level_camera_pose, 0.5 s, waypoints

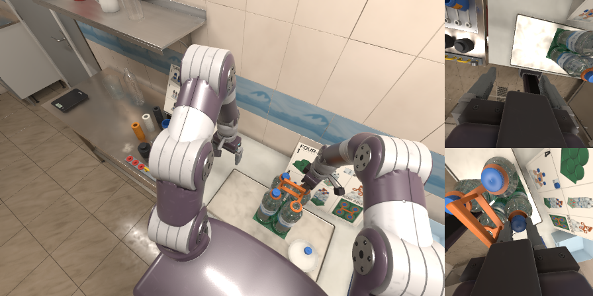R 340 748 353, 1 100 0, 78 -1 63, 31. L 18 684 463, 1 100 1, 83 0 -56, 94. Base. Camera 1062, 0 81 59, 100 0 0
R585687338501600500578499563031 L504671366501600501583500444094 B500500500

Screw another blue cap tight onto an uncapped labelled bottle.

R584688338500600500591500458000
